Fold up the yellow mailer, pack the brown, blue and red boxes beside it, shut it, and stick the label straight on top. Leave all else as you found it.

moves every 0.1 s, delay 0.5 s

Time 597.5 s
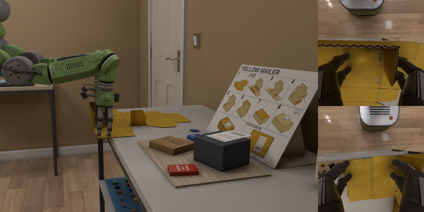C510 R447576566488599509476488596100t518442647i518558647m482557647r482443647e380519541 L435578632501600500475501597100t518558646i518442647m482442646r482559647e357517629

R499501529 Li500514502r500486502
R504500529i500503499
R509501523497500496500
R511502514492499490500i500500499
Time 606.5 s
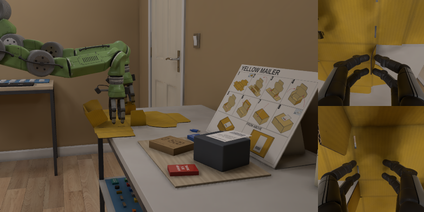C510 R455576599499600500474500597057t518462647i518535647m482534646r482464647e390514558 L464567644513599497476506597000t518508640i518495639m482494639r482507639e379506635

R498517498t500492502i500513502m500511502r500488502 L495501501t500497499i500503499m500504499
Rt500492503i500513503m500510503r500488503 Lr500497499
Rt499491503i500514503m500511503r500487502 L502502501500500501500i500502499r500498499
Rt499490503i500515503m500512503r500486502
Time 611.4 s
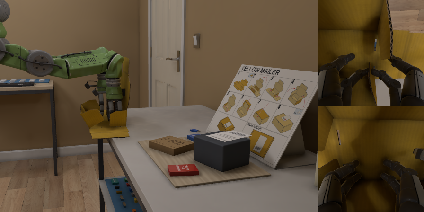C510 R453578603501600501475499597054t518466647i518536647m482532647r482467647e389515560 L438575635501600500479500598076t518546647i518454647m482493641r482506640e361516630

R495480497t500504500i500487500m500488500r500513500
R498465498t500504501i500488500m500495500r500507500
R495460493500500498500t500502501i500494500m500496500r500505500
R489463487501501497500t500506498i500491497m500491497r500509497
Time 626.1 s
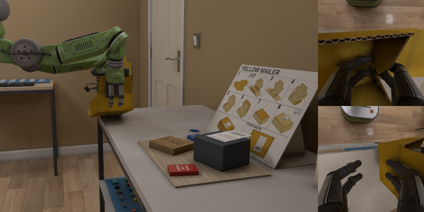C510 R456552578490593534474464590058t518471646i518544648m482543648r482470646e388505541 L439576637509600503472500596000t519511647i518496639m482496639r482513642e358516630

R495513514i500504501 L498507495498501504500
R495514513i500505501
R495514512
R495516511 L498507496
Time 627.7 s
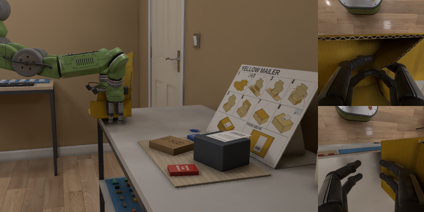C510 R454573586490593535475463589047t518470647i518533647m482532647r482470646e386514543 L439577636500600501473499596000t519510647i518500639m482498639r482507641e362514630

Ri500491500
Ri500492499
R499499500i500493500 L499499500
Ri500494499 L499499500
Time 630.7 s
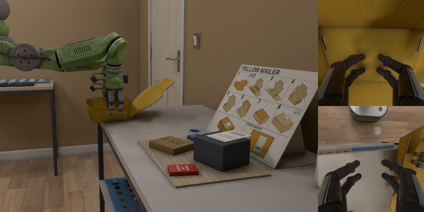C510 R457554574496598519473480594050t518467646i518532647m482534647r482467646e386504543 L443578638500600500481500598028t519522646i518478646m482479646r482522646e367513631

L504512465498497501500t500495498i500503499m500504499r500490498
L504513462498497501500t501487496i500515495m500516495r500473494
R500500499500500500500 L503512462498497501500t501479492i500527488m500529487r500457486
L502511464497498501500t500474488i500534480m500536479r500447477
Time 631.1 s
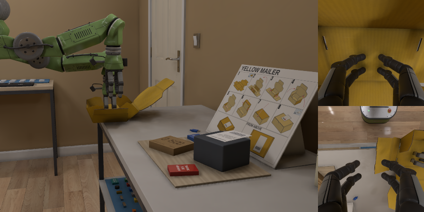C510 R457542574499600504472496596050t518467646i518532647m482534647r482467646e387498547 L444578636500600502480499598030t518526647i518480646m482479646r482527647e367512630

L502509471497498501500t500509504i500485505m500486505r500499503
L501506479t500516507
L499506488t500516507
Lt500512504i500488503m500487503r500511503
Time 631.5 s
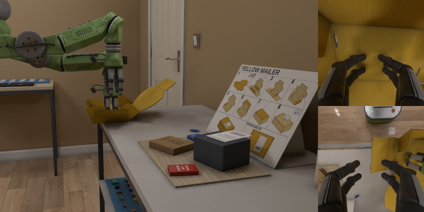C510 R457542575500600500472500596050t518467646i518532647m482534647r482467646e387498548 L447578624501600503475497597014t518518644i518487644m482486644r482532646e370511624

Lt500509503i500490502m500490502r500509502
Lt500509503i500491502m500490502r500509502
L495511500t500509503i500491502m500491502r500509502
Lt500509503i500492502m500491502
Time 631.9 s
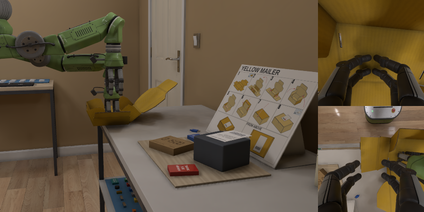C510 R457542575500600500472500596050t518467646i518532647m482534647r482467646e387498548 L449579614500600501473499596017t518518645i518486644m482486644r482516645e373509621

R500500501 Lt500509503i500492503m500492502r500508502
R501501502 Lt500509503m500493502
hold
R500500501 Lt500509503m500495502r500506502
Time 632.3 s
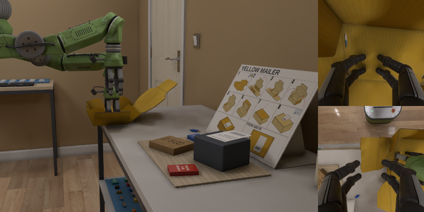C510 R457542574500600500472500596050t518467646i518532647m482534647r482467646e387498548 L449578613501600501473499596026t518521646i518479645m482479645r482521646e373509621

Lt500510503
Li500492503r500505502
L495506502m500496502
L495496502
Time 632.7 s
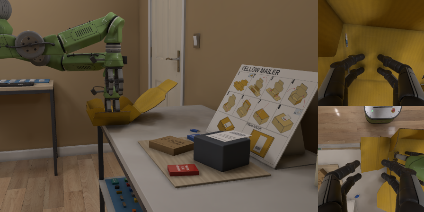C510 R457542575500600500472500596050t518467646i518532647m482534647r482467646e388498548 L449578613501600500473500596028t518522646i518478646m482476646r482524646e373509621

L496484507m500498501r500502501
L497470518t500499499i500497500m500501500r500498499
R495500509500501499500 L498463528500501500500t500493498i500504499m500504499r500495499
R491502525500504499500 L497463533t500492498i500506498
R489505538500505500500 L498466537500502500500i500506498m500504498r500497499
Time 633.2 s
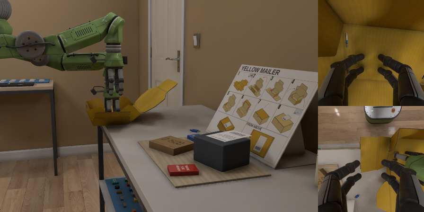C510 R457542575500600500472500596050t518467646i518532647m482534647r482467646e387498548 L449578613500600500473500596036t518527648i518475648m482473648r482527648e372509621

R489508544500504500500 L499471541500502500500m500502499
R490510544500503500500 L499479545500502501500
R490512543 L499488548500502501500
R490514542 L498499546500502500500
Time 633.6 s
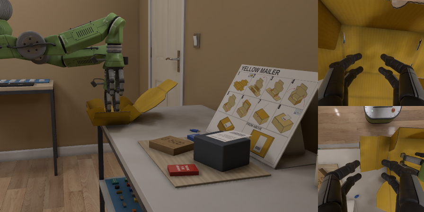C510 R457543577500600500473500596050t518467646i518532647m482534647r482467646e387498549 L448566621500600500473500596039t518527648i518472648m482474648r482525647e371505625

R490517540 L498505542500502500500
R491522535e503511518 L498512532e504500510
R494528528 L498518520501501500500
R497534518 L499522509
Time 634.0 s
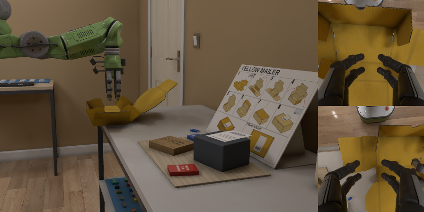C510 R453546595500600499479501598050t518467646i518532647m482534647r482467646e388497557 L448556638500600500476500597031t518523647i518477647m482477647r482523647e371501633

R499538508 L499523502
R500540501 L499519499
R500540498
R500533498
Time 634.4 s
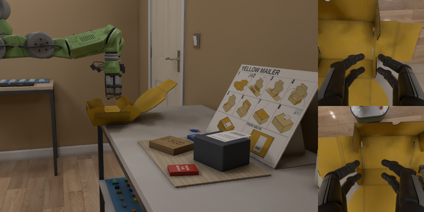C510 R450555610500600499479501598050t518467646i518532647m482534647r482467646e389501565 L448559654499600499478501598030t518523647i518477647m482477647r482523647e372501638

R499525498
R500517499
R499515499
R499516497
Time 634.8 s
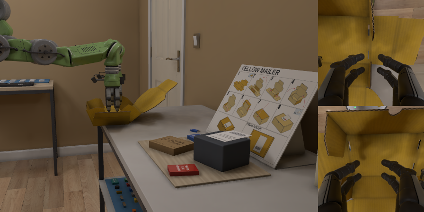C510 R449570614499600499479501598050t518467646i518532647m482534647r482467646e389507566 L448568655500600500479500598030t518523647i518477647m482477647r482523647e372505639

Ri500502501
Rr500500501
R498516497
hold
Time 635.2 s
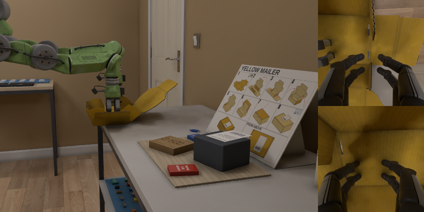C510 R450578615500600500479500598049t518467646i518532646m482532646r482467646e390509566 L448567655500600500479500598030t518523647i518477647m482477647r482523647e372505638

hold
Rt500501501i500503502
Rm500502501r500500502 L503501500
L504501500
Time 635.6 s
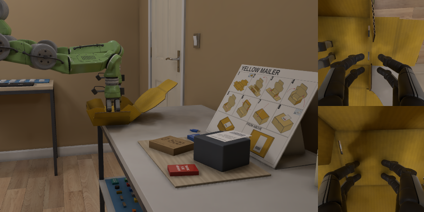C510 R450578615501600501479500598049t518467646i518532646m482532646r482467646e390509566 L447567655500600500479500598030t518523647i518477647m482477647r482523647e373505639

Ri500504502
hold
hold
Ri500504502m500502501 Lt500516499i500485500m500510501r500490501
Lt500523499i500483501m500519493r500481493
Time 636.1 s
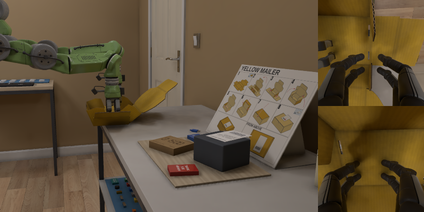C510 R450578615501600500479500598049t518467647i518532646m482532646r482467646e390509567 L448567655500600500479500598030t518523647i518477647m482477647r482523647e373504639

Ri500505502 Li500483500m500519493r500481493
Rt501500501 Lt500510500i500487500m500518492r500481492
Lm500517490r500483490
Lm500517490r500483490
Ri500505502m500502501r500499501
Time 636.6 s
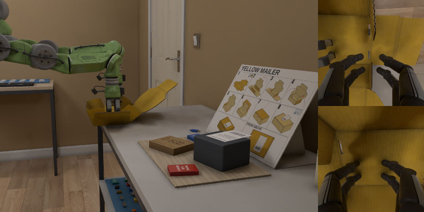C510 R450578615501600500479500598049t518467647i518532646m482533646r482467646e390509567 L448567655500600500479500598053t518536647i518467647m482485646r482516646e373504639

hold
hold
Rt499500500i500506502m500503501 L498501498
Rr500498501 L495502496
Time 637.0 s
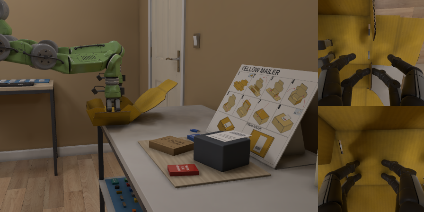C510 R450578615501600500478500598049t519467647i518532646m482533647r482467647e390509567 L448568655500600500479500598075t518546647i518455647m482493642r482507642e373504639

L493504495
L492505495
Rm500503500 L491506496
L491507496
Ri500507502 L492508496
L493509495
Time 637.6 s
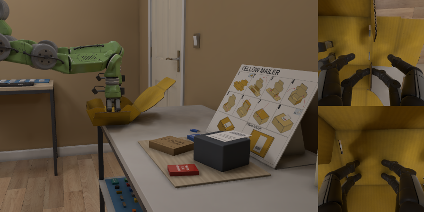C510 R450578615501600500478500598049t519467647i518532646m482533647r482467647e390509566 L447568654500600500479500598075t518546647i518455647m482493642r482507642e371506638

Rt499500500 L494510494
L494511494
L495511495
Rm500501501 L496512495
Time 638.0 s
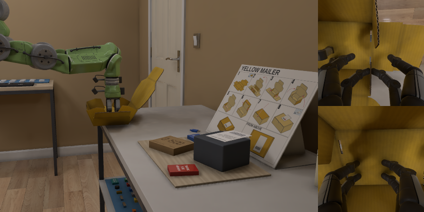C510 R450578615501600500479500598049t519467647i518532646m482534647r482467647e390509566 L443570652500600500479500598075t518546647i518455647m482493641r482507641e367508637

Ri500508502 L497512495
Rr500497501 L498512496
Rm500500501 L498510497500501501500
Rm500500501
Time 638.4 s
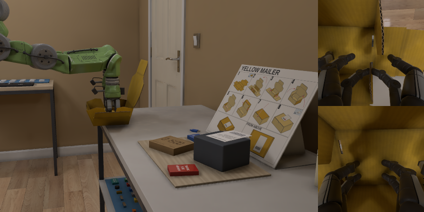C510 R450578615501600500478500598049t518467647i518532646m482534647r482467646e390509567 L441573650501600500478500598075t518546647i518455647m482494641r482507641e365510636

Rm500499500
Ri500509502
R498514497t500503500i500501501m500497500r500501501
R498500496t500508500i500493500m500491500r500508500
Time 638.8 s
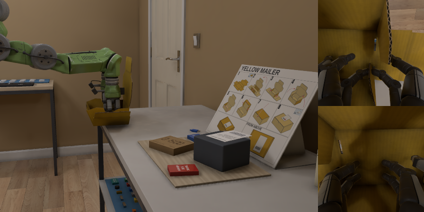C510 R450578615501600501479500598049t518467647i518532646m482534647r482467646e390509566 L440576648501600500479500598075t518546647i518455647m482494641r482507641e364512635

R497484496t500512500i500488500m500488500r500512500
R498468496t500511500m500488500r500511500
R497459495500501499500t500514496i500480494m500480494r500520494
R493461488500503499500t500501500i500499500m500498500r500501500
R489465482500505498500t500505499i500492498m500492498r500508498
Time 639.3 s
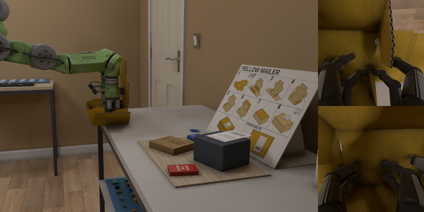C510 R450578615501600501479500598049t518468647i518532647m482534647r482467647e390509566 L439577648501600501479500598075t518546647i518455647m482494641r482507641e363512635

R487473476500506498500t500496502i500506503m500506503r500494503
R485483473500507498500
R484492470500507498500
R483498469500508497500m500502500
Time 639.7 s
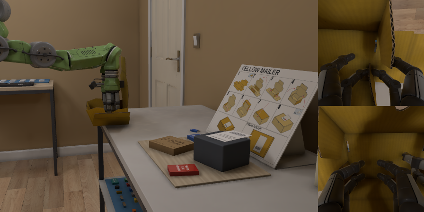C510 R449566613501600500480500598016t518483645i518515644m482516645r482484644e387505564 L440577648501600500479500598075t518546647i518455647m482494641r482507641e363512635

R484503472500507497500
R487509476499506498500
R492517485499504499500
R497524494
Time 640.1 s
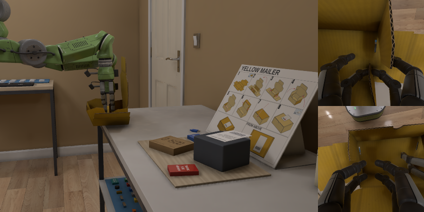C510 R444557604505600501488500599022t518481646i518519646m482519647r482481646e379506556 L440577648501600500479500598075t518546647i518455647m482494641r482507641e363512635

R499528499
R499526500
R499516500
hold
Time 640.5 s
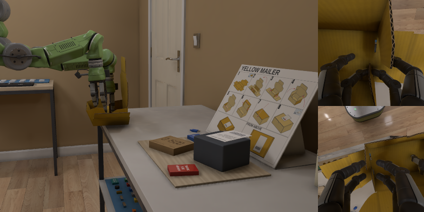C510 R438559593509600500497500600024t518480646i518520647m482520646r482480647e370509549 L440577648501600500479500598075t518546647i518455647m482494641r482507641e363512635

hold
hold
hold
hold
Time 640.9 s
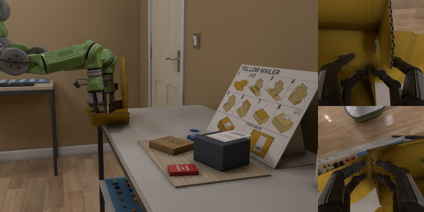C510 R438570593509600500498500600024t518480646i518520647m482520646r482480647e370513548 L440577648501600500479500598075t518546647i518455647m482494641r482507641e363512635

R499500499
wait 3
R499500499t500505500i500495500m500495500r500505500
R498499498500501499500
R498499498500502498500t500505500i500494500r500506500
R498499499500502498500t500505500i500494500m500495500r500506500
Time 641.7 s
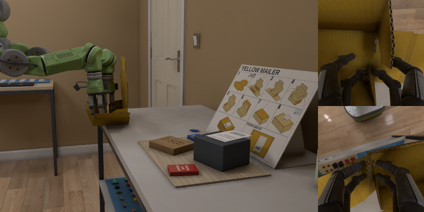C510 R438570593509600500498500600024t518480646i518520647m482520646r482480647e370513548 L440577648501600500479500598075t518546647i518455647m482494641r482507641e363512635

R498500499500502499500t500505500i500494500m500495500r500506500
R499500500t500505500i500494500r500506500
Rt500505500i500494500m500495500r500506500
R500500500500499501500t500505500i500494500m500495500r500506500
R503502502500496508500t501500500m500495500r500505500
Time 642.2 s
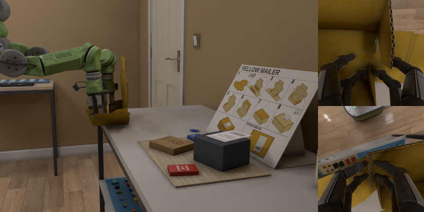C510 R437570592511599500500500600012t518486647i518514647m482515646r482486647e368514547 L440577648501600500479500598075t518546647i518455647m482494641r482507641e363512635

R507504504500493515500t500506497i500490496m500492497r500509496
R509505505499492519500t500520489i500472483m500474484r500527483
R509506504498491520500t500532479i500459467m500460469r500541467
R509506505498490520500t500534476i500456462m500456464r500544462
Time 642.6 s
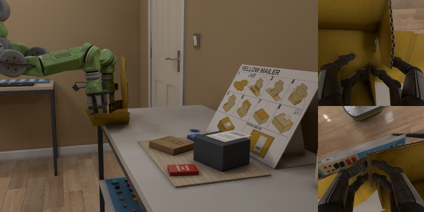C510 R437570592511599500501500600001t518491647i518508647m482510647r482492647e368514547 L440577648501600500479500598075t518546647i518455647m482494641r482507641e363512635

R508505505498491518500m500457465
R504502503499494511500r500543464
R501500502500498504500
hold
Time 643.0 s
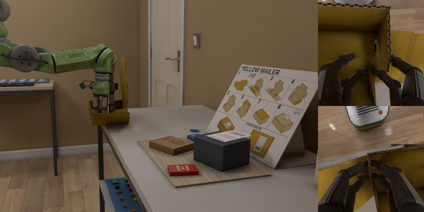C510 R440572594486599498490501599000t518493646i518505646m482507646r482495646e383508554 L440577648501600501479500598075t518546647i518455647m482494641r482507641e363512635

R499499500
Lt500490500i500509500
R500499500 Lt500475501i500516501
Lt500478502i500520498
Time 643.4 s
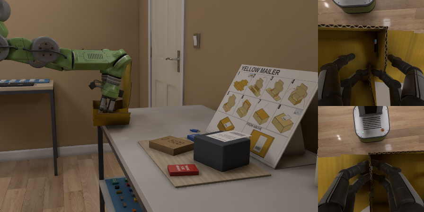C510 R442574595469595494481500598000t518493646i518505646m482507645r482495646e395502560 L440577648501600501479500598075t518546647i518455647m482494641r482507641e363512635

Lt500479500i500520496
Lt500478497i500520495
Lt500483497i500518495
Lt500490498i500516496
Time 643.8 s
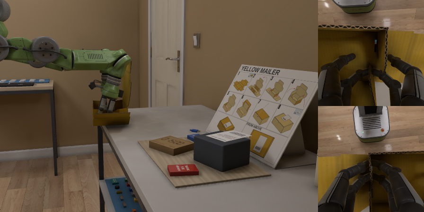C510 R441574595470595494481500598000t518493646i518505646m482507645r482495646e394502560 L440577648501600501479500598059t518536647i518461647m482494641r482507641e363512635

Li500515496
Li500514495
hold
Lt500496499i500516492
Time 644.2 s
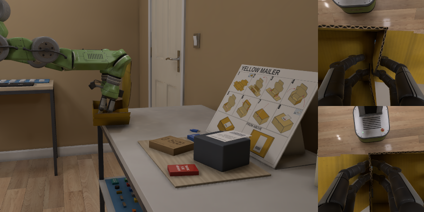C510 R442573595470595494481500598000t518493646i518505646m482507645r482495646e394502560 L440577648501600501479500598008t518509646i518485643m482494641r482507641e363512635

Lt501493497i500517490
Lt501489496i500516490
Lt501486493
Lt501483492
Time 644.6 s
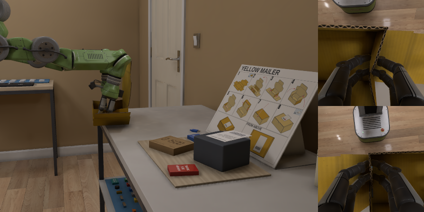C510 R442573595470595494481500598000t518493646i518505646m482507645r482495646e394502560 L440577648501600501479500598000t518509647i518494641m482494641r482507641e363512635

R500499496500499499500 L497503496499499500500t500481490
R501499492500498499500 L496502491500498499500
R501499490500497499500 L496502488500497499500
R501499489500498499500 L496501488500497499500
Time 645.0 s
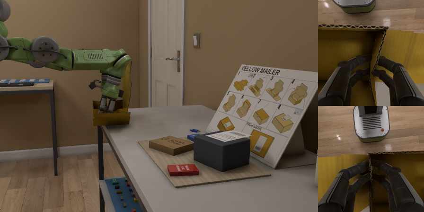C510 R442573595470595494481500598000t518493646i518505646m482507645r482495646e394502560 L440577648501600501479500598000t519509647i518496641m482494641r482507641e363512635

R502499489501498498500 L496501488500497499500
R502498490501497498500 L497501488500498498500
R501499490500497498500 L497501488500498498500
R501499491500498498500 L497500489500498499500
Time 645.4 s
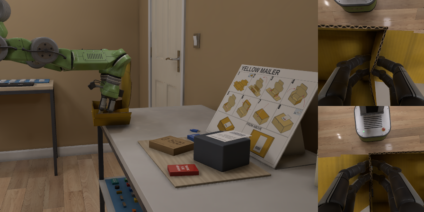C510 R442573593471596494478500598000t518493645i518505646m482507645r482495646e394503559 L439577646503600501477499597000t518508646i518494641m482494641r482507641e361513633

R501499494 L497500492
L498501496499499500500
hold
hold
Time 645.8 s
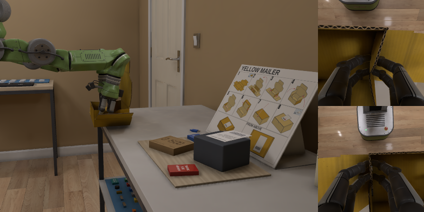C510 R443573588474596493474500597000t518493645i518505646m482507646r482495646e392504556 L438577642505600502473499596000t519507646i518494641m482494641r482507641e358514632

hold
R499499500t500517491i500474485m500475486r500525486
R499498500t500501500i500499500m500499500r500501500
R499498500t500499500i500501500m500501500r500499500
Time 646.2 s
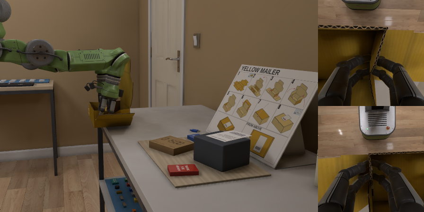C510 R444573587475597493474500596000t518493645i518505646m482507646r482495646e391505555 L438577640506600502472500596000t519507646i518494641m482494641r482507641e357514631

R499497500t500499500i500501500m500501500
R499496500t500499499i500501499m500501499r500499499
R499494500t500498499i500502499m500501499r500498499 L499501498500500499500
R498487499t500491499i500512499m500508499r500489499 L499501498501500498500
R498479499501499499500t500483500i500517500m500514500r500483500 L498501499501500496500
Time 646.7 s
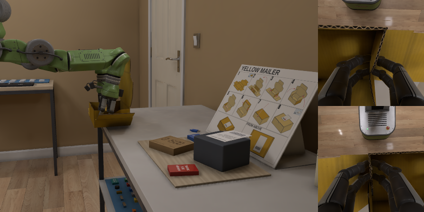C510 R444573587475597493474500597000t518491647i518507647m482509647r482493647e391504555 L438577640506600502472500596000t519507646i518494641m482494641r482507641e357514631

R501475498502499494500t500481501i500520501m500518501r500480501 L498500499501500495500
R506476498503499489500t500482501i500519501m500520501r500480501 L498500499501500495500
R510476497504499485500t500486500i500517500m500517500r500483500
R513477495505499484500t500492500m500512500
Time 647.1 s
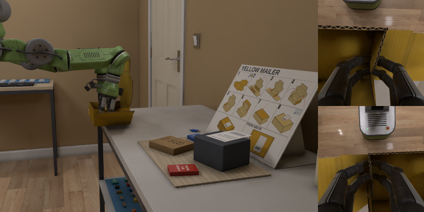C510 R444570587475597493474500597007t518487646i518510646m482512646r482490646e391503555 L438577640507600503472500596000t519507646i518494641m482494641r482507641e357514631

R516483481507499489500
R518490466508500496500i500503500
R520494456509500501500
R521496453510500503500
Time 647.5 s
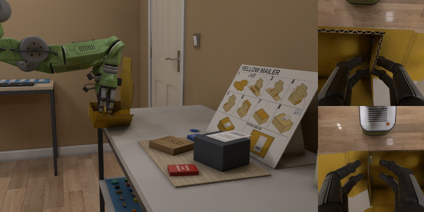C510 R446560586489599497472500596051t518465647i518532647m482533647r482467647e385502552 L438576640513599504472500596000t519507646i518494641m482494641r482507641e353516630

R520499453512500504500 L499501499500500499500
R518502454515500504500
R517505455517500505500 L499501500
R516506456518500505500
